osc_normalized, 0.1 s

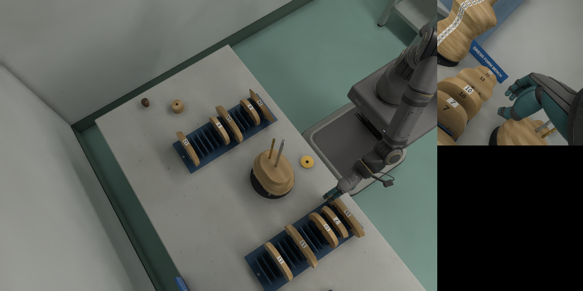R 513 188 186, 46 -1 -89, 89 -1 46, 26, tips 12 20 105, 18 58 105, 3 58 106. Base. Camera 896 233 1302, -15 -33 -93, -84 54 -6

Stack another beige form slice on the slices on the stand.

[0.008, 0.085, -0.019, 0.006, 0.107, 0.002, 0.37, 0.000, 0.000, 0.000, 0.000, 0.000, 0.000, 0.000, 0.000, 0.000, 0.000, 0.000, 0.000]
